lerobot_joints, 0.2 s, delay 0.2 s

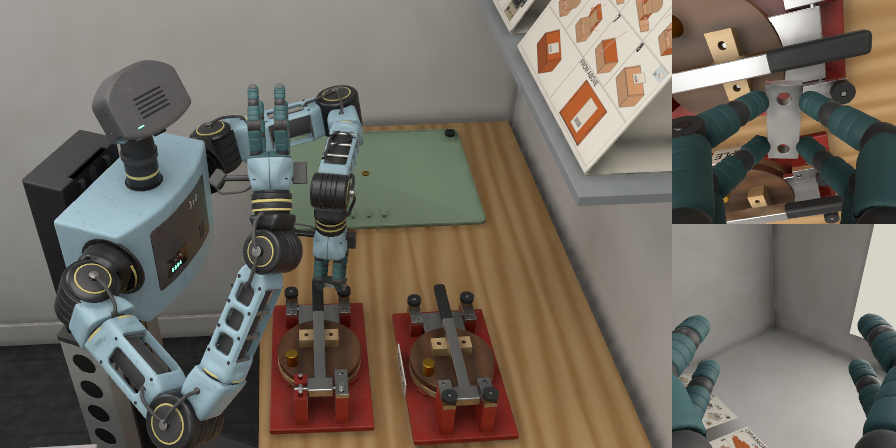R joints 65 27 -25 111 -1 28 120, 350 -67 680, -25 60 76, 29 -70 66, 99, tips 19 -58 131, 19 58 131, -19 58 131, -19 -58 131. L joints 100 44 -91 122 99 -92 -1, 375 117 175, 0 1 -100, -18 98 1, 19, tips 19 17 130, 19 -18 131, -19 -18 130, -19 17 130. Torso joints 729. Base. Camera 806 -1008 1282, -27 73 -63, 94 35 0
{"right_j1.pos": 65.3, "right_j2.pos": 27.5, "right_j3.pos": -25.4, "right_j4.pos": 111.4, "right_j5.pos": -0.8, "right_j6.pos": 28.5, "right_j7.pos": 119.9, "right_grip.pos": 89, "right_thumb_x.pos": 18.6, "right_thumb_y.pos": -57.8, "right_thumb_z.pos": 130.9, "right_index_x.pos": 18.6, "right_index_y.pos": 57.9, "right_index_z.pos": 131.3, "right_middle_x.pos": -18.6, "right_middle_y.pos": 57.9, "right_middle_z.pos": 131.0, "right_ring_x.pos": -18.6, "right_ring_y.pos": -58.0, "right_ring_z.pos": 131.1, "left_j1.pos": 100.0, "left_j2.pos": 44.2, "left_j3.pos": -90.7, "left_j4.pos": 122.5, "left_j5.pos": 99.3, "left_j6.pos": -92.0, "left_j7.pos": -1.2, "left_grip.pos": 17, "left_thumb_x.pos": 18.7, "left_thumb_y.pos": 17.4, "left_thumb_z.pos": 130.3, "left_index_x.pos": 18.6, "left_index_y.pos": -17.7, "left_index_z.pos": 130.6, "left_middle_x.pos": -18.6, "left_middle_y.pos": -17.9, "left_middle_z.pos": 130.4, "left_ring_x.pos": -18.6, "left_ring_y.pos": 17.2, "left_ring_z.pos": 130.4, "t1.pos": 728.9, "forward.pos": 0.0, "left.pos": 0.0, "turn_left.pos": 0.0}

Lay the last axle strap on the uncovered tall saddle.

{"right_j1.pos": 65.3, "right_j2.pos": 27.6, "right_j3.pos": -25.4, "right_j4.pos": 111.5, "right_j5.pos": -0.8, "right_j6.pos": 28.5, "right_j7.pos": 119.9, "right_grip.pos": 89, "right_thumb_x.pos": 18.6, "right_thumb_y.pos": -58.2, "right_thumb_z.pos": 130.9, "right_index_x.pos": 18.6, "right_index_y.pos": 57.8, "right_index_z.pos": 131.3, "right_middle_x.pos": -18.6, "right_middle_y.pos": 57.3, "right_middle_z.pos": 131.2, "right_ring_x.pos": -18.6, "right_ring_y.pos": -58.0, "right_ring_z.pos": 131.1, "left_j1.pos": 101.3, "left_j2.pos": 23.2, "left_j3.pos": -92.2, "left_j4.pos": 109.3, "left_j5.pos": 100.6, "left_j6.pos": -88.8, "left_j7.pos": 55.0, "left_grip.pos": 4, "left_thumb_x.pos": 18.7, "left_thumb_y.pos": 9.1, "left_thumb_z.pos": 127.3, "left_index_x.pos": 18.6, "left_index_y.pos": -4.1, "left_index_z.pos": 125.6, "left_middle_x.pos": -18.6, "left_middle_y.pos": -5.3, "left_middle_z.pos": 125.5, "left_ring_x.pos": -18.6, "left_ring_y.pos": 4.0, "left_ring_z.pos": 125.0, "t1.pos": 729.1, "forward.pos": 0.1, "left.pos": -0.1, "turn_left.pos": 0.0}
